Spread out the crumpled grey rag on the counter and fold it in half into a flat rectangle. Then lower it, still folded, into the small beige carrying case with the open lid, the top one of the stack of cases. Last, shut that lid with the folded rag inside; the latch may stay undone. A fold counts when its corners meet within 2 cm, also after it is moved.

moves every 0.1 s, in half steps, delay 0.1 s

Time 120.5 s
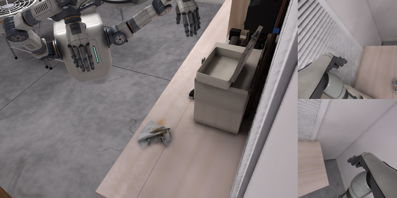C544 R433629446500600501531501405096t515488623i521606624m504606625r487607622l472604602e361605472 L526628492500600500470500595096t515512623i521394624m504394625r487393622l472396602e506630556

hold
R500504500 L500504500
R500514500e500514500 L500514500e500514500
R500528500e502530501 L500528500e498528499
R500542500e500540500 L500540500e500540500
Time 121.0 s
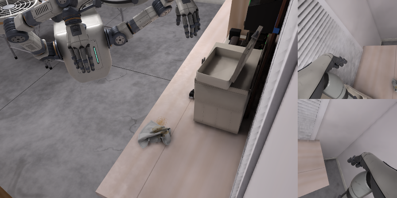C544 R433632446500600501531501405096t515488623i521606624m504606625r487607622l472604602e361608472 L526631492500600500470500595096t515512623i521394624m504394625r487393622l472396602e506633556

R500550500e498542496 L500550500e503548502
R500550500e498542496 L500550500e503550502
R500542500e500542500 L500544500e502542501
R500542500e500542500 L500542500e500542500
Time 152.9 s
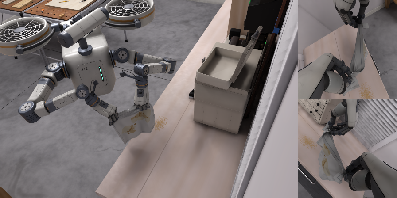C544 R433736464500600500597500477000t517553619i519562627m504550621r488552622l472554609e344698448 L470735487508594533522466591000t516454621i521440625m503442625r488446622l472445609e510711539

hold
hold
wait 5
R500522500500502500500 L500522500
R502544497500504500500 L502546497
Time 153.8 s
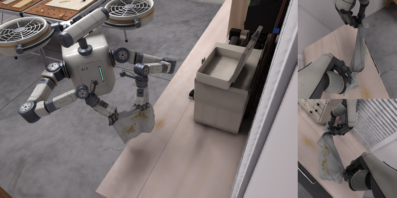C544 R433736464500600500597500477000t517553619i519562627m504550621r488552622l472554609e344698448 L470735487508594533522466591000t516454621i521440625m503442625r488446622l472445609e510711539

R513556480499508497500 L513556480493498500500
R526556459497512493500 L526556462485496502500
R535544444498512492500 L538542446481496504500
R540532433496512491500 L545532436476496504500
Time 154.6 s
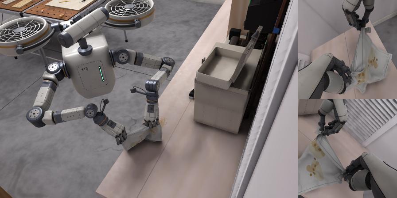C544 R445757443511599495592488462000t518553619i518562627m504550621r488552622l472554609e350712450 L483757466502599513517487598000t516454621i521439625m503442625r488446622l472445609e507719546

R536556442493510489500 L536556442487492501500
R536556442494510487500 L536556442486492500500
R534558441494510487500 L536558442486492500500
R536556442493512489500 L536556442486492500500
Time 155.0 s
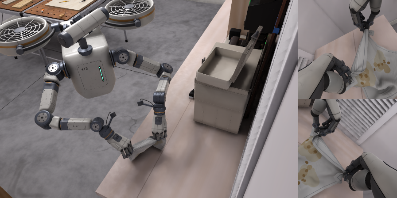C544 R453768432517598491588480456000t518553619i518562627m504550621r488552622l472554609e355718452 L490768455501600505512495599000t516454621i521439625m503442625r488446622l472445609e504726542

R537556441491512487500 L537558441486492500500
R536554442492510486500 L536556442487492501500
R536556442494510487500 L536556442487492501500
R535552444495512490500 L534552446487494499500
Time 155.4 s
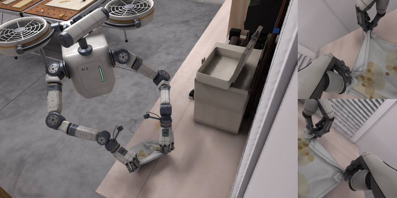C544 R461782417526595484581470450000t518553620i518562626m504550621r488552622l472554609e368727457 L499782440499600494505506600000t516454621i521439625m503442625r488446622l472445609e497734532

R530546453494510491500 L529544454488496500500
R523536463495506492500 L522534462493498500500
R516524475498504496500 L514522474496498500500
R511508483497504498500 L507512485
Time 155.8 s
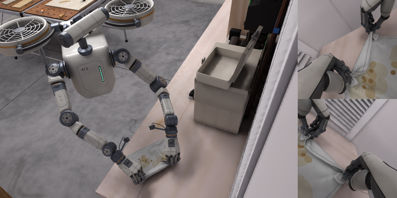C544 R467791409529593480576464446000t518552620i518562626m504550621r488552622l472554609e380727461 L505791432499599488503512599000t516454621i521439625m503442625r488446622l472445609e493736525

R506514494500502500500 L505508492497500501500
R502522501503502499500 L505506492
R504504486498502499500e545486519 L505506492498500499500
R504494486497502498500e534486514 L503504495
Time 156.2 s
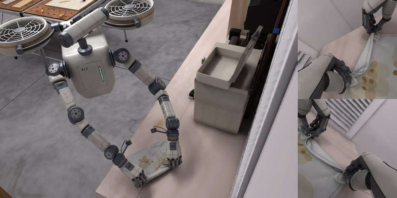C544 R468795407530593479575464445000t518552620i518562626m504550621r488552622l472554609e388725464 L506793429499599487502513599000t516454621i521439625m503442625r488446622l472445609e492736522

R505486489e517492506
L500500500
hold
hold
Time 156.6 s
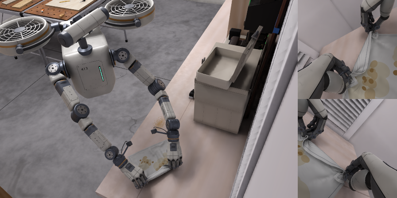C544 R469794406531593478574462445000t518552620i518562626m504550621r488552622l472554609e393723466 L507794428500599486503514599000t516454621i521439625m503442625r488446622l472445609e492736521

hold
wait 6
R499502509502500501500e474510489 L502492504500502500500
R502488515e451514476 L505484508502506501500
R503470511500502500500e448512474 L505480508503506499500
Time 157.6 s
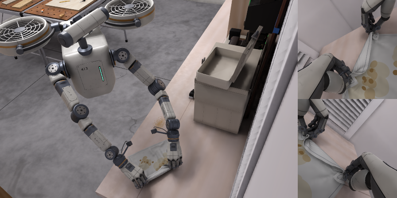C544 R469795407530593479575463445000t518552620i518562626m504550621r488552622l472554609e391724465 L507793429500599486503514599000t516454621i521439625m503442625r488446622l472445609e492736522

R504458517501504503500e449512480 L508472510506508499500
R503454533503506507500e451510484 L510460518507514500500
R500452545505502508500 L506452528507518500500
R493454552506494509500 L499454539507518500500
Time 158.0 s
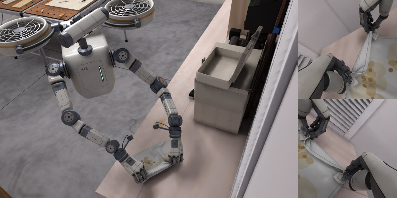C544 R469785413526594480574467441000t518552620i518562626m504550621r488552622l472554609e377726459 L509785432499600491512509599000t516454621i521439625m503442625r488446622l472445609e497732525

R485466557509484513500 L489466547507518500500
R479478560511476516500 L479478556506520499500
R476488561512472519500 L474490560507520500500
R477500556512472522500 L475500555508518498500
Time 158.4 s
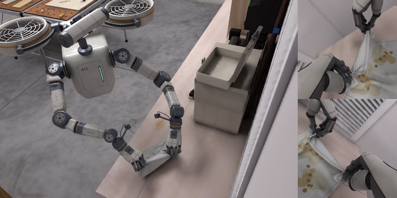C544 R466779423520597487582476448000t518553619i518562627m504550621r488552622l472554609e371722455 L506779442499600495525505597000t516454621i521439625m503442625r488446622l472445609e501729532

R480512551513474525500 L476510549509516496500
R484520544512476526500 L478520543511516497500
R487522539511478524500 L481524538511514497500
R488520530509482520500 L484520530508512498500
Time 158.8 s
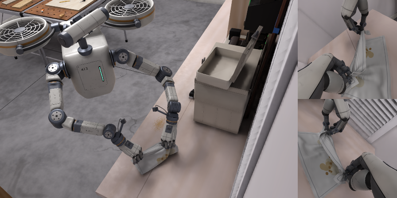C544 R461781435504600498593496464000t518553619i518562627m504550621r488552622l472554609e371716452 L501780453502600502537498593000t516454621i521439625m503442625r488446622l472445609e503727539

R492512521506486513500 L489514521506508499500
R496504510
R499502502
L500498500502500501500
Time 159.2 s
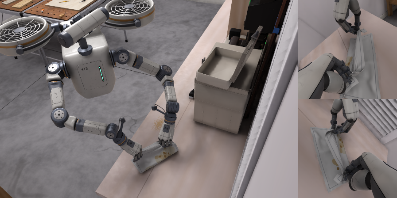C544 R459783440494600502596506474000t517553619i518562627m504550621r488552622l472554609e373715452 L499783458503600506543493590000t517454621i521439625m503442625r488446622l472445609e503727541

hold
hold
hold
R501504503500492500500 L499504506498506499500
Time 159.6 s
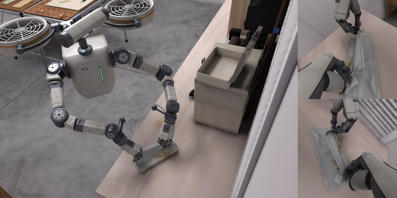C544 R459784440494600502596506474000t517553619i518562627m504550621r488552622l472554609e373716452 L499783458503600507543493590000t517454621i521439625m503442625r488446622l472445609e503727541

R500508507500480500500 L496508514498512499500
R501512510498472499500 L493512522499516502500
R501514510499466497500 L492516528499520502500
R501516513501464498500 L492518528499522502500
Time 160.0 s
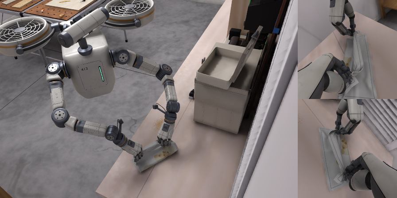C544 R459786442494600500599506490000t517553619i519562627m504550621r488552622l472554609e373716453 L498785462503600505551494586000t517454621i521439625m503442625r488446622l472445609e503727543

R501516513501462498500 L492516528499522502500
R501516513499462497500 L493516531499522502500
R500514512499464497500 L491516530499522502500
R501512510498470499500 L492512524499518502500
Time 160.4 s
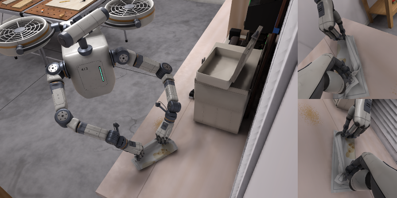C544 R459789445497600500598503521000t517553619i519562627m504550621r488552622l472554609e377721456 L496789469503600503567496574000t517454621i521439625m503442625r488446622l472445609e503726547

R501510506500476500500 L497508517499514502500
R500506504500486500500 L499506509
L498502503500502500500
hold
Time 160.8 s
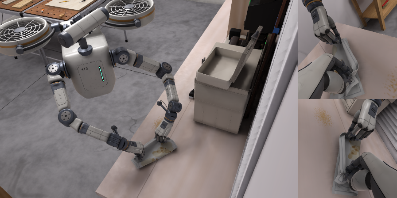C544 R460791446497600499595503532000t517553619i519562627m504550621r488552622l472554609e379722457 L495791471502600502572497570000t517454621i521439626m503442625r488446622l472445609e503726548

L500500500
hold
hold
R503492492499508497500 L503494495500494500500
R508484484501516494500e492488490 L506486490497488501500
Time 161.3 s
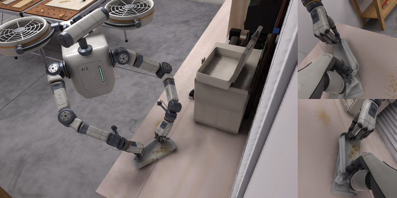C544 R460791446497600499595503531000t517553619i519562627m504550621r488552622l472554609e379722457 L495791471502600503571497570000t517454621i521439626m503442625r488446622l472445609e503726548

R511478479503524492500 L509478486497482501500
R513474475503528492500 L510476485499480502500
R516474475501530491500 L512476481499478502500
R517476473501532491500 L514476478497478501500
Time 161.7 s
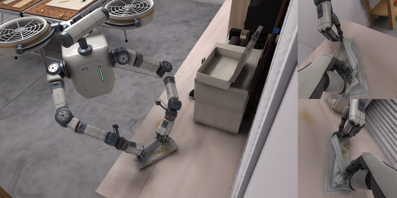C544 R463785440504600500599497509000t517553619i519562627m504550621r488552622l472554609e376719455 L497785467501600501559498581000t517454621i521439626m503442625r488446622l472445609e504724548

R519480470500532488500 L516476475496480502500
R521486466499530487500 L520480472496482502500
R525492464499528487500 L524484465496482502500
R530498460497528486500 L527486460494484501500
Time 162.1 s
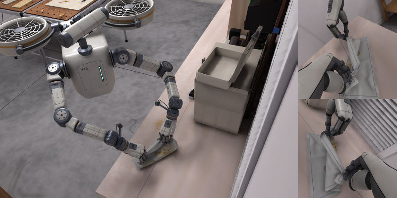C544 R468782433512599498598488486000t517553619i518562627m504550621r488552622l472554609e377718454 L501781461499600498546502589000t517454621i521439626m503442625r488446622l472445609e504725546

R532502456495528485500 L530488460494484501500
R532502456495528485500 L530488460493484503500
R525502464499524487500 L524492465494488501500
R519504474498518492500 L518494476497490501500
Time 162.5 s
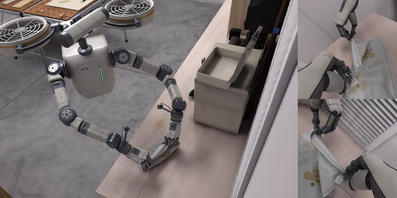C544 R474782424520598493593479469000t517553619i518562626m504550621r488552622l472554609e381719457 L507778453498600494537506593000t517454621i521439626m503442625r488446622l472445609e504726541

R505504492 L503498495500496500500
R494502510501496503500 L490502512501504498500
R484504521501490506500 L480508528501508498500
R481506526502488508500 L475510532503510499500
